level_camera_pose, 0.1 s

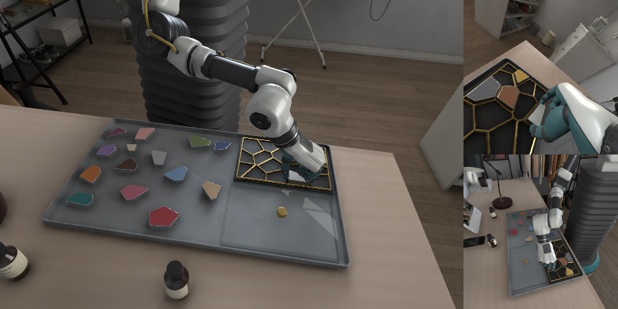R 193 512 457, 0 100 0, 99 0 -13, 30, tips 15 16 124, 15 77 125, 7 45 63, -10 43 56, -22 42 50. Base. Camera 544, 4 70 72, 100 -5 0
R548628364500600500599500487030t500500500i500500500m500500500r500500500l500500500 B500500500

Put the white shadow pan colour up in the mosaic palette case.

R548628364500600500599500487031t500498500i500502500l501499501
